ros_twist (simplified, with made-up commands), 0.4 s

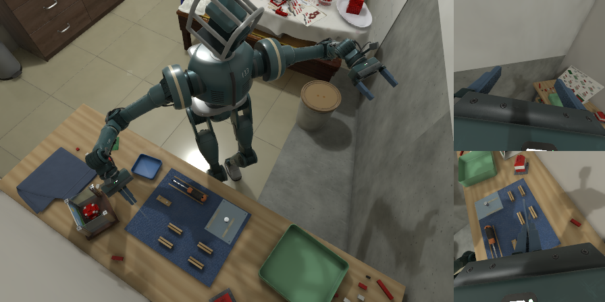R 388 -523 243, 66 26 -71, 37 -93 0, 2. L 441 451 523, 98 16 -13, 16 -99 1, 110. Base. Camera 862 -331 1308, -44 19 -88, 38 92 1

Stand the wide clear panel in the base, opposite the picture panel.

right_twist: {linear: {x: 0.000, y: 0.000, z: 0.000}, angular: {x: 0.00, y: 0.00, z: 0.00}}
right_gripper: {position: 0.000}
left_twist: {linear: {x: 0.000, y: 0.000, z: 0.000}, angular: {x: 0.00, y: 0.00, z: 0.00}}
left_gripper: {position: 0.110}
cmd_vel: {linear: {x: -0.120, y: -0.139}, angular: {z: -0.247}}
